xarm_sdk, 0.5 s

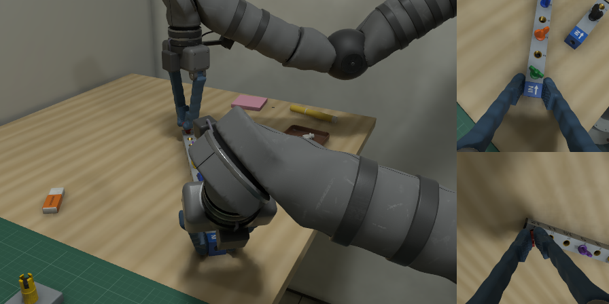R 638 -327 851, 0 0 -100, -52 85 0, 4. L 624 24 820, 2 -59 -81, -100 -4 0, 24. Camera 686 507 1207, -14 -88 -46, -99 15 1
right.set_servo_cartesian([638.0, -326.6, 851.4, -179.8, 0.0, -148.7])
right.set_gripper_position(26)
left.set_servo_cartesian([624.0, 24.2, 819.9, -180.0, -35.8, -87.9])
left.set_gripper_position(165)

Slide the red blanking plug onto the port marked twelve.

right.set_servo_cartesian([637.4, -325.6, 848.1, -179.8, 0.0, -148.6])
right.set_gripper_position(0)
left.set_servo_cartesian([624.0, 24.2, 820.2, -180.0, -35.9, -88.0])
left.set_gripper_position(0)
